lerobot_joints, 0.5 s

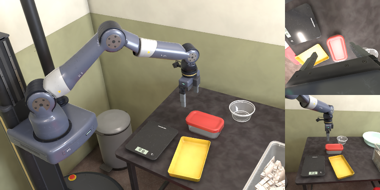R joints -49 64 47 0 70 49, 462 469 185, -1 0 -100, 0 100 0, 110. Torso joints 491. Camera 1042 -586 1069, -51 64 -58, 82 56 -11
{"j1.pos": -49.3, "j2.pos": 63.7, "j3.pos": 46.7, "j4.pos": 0.1, "j5.pos": 69.9, "j6.pos": 49.2, "grip.pos": 100, "t1.pos": 491.3}

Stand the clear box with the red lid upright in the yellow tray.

{"j1.pos": -45.5, "j2.pos": 78.6, "j3.pos": 27.2, "j4.pos": 0.0, "j5.pos": 74.2, "j6.pos": 45.5, "grip.pos": 100, "t1.pos": 491.4}
